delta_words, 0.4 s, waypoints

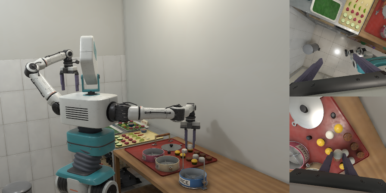R 287 661 1828, -4 99 -15, 95 -1 -30, 38. L -560 283 2067, 0 100 0, 87 0 -49, 128. Base. Camera 1568, -1 17 99, 100 3 0

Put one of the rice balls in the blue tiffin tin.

R left 13 up 23 near 145 ccw 1 tipleft 1 close 1 L right 0 B500500500
